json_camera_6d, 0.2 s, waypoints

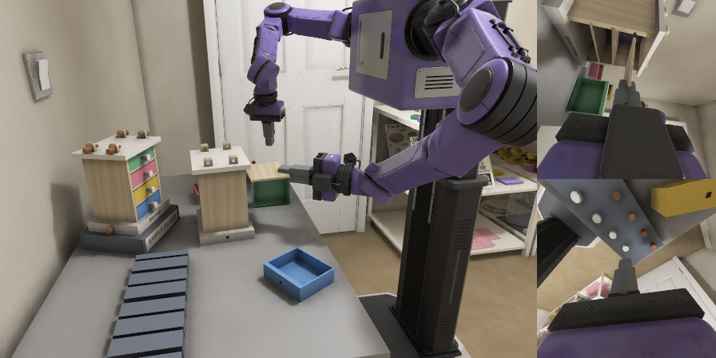R 4 -118 1161, 9 86 51, -94 -10 34, 0. L 36 -15 859, -93 -11 36, -3 -93 -36, 4. Base. Camera 428, -3 -93 -36
{"right": {"position": [0.004, -0.118, 1.161], "rotation": [-0.341, 0.506, -0.793, -0.936, -0.102, 0.337], "gripper": 0.000}, "left": {"position": [0.036, -0.015, 0.859], "rotation": [-0.376, 0.343, -0.860, -0.027, -0.932, -0.360], "gripper": 0.004}, "base": [0.000, 0.000, 0.000]}

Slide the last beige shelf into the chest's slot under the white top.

{"right": {"position": [0.004, -0.118, 1.161], "rotation": [-0.341, 0.505, -0.793, -0.936, -0.102, 0.337], "gripper": 0.000}, "left": {"position": [0.028, -0.014, 0.858], "rotation": [-0.376, 0.343, -0.861, -0.027, -0.933, -0.360], "gripper": 0.000}, "base": [0.000, 0.000, 0.000]}
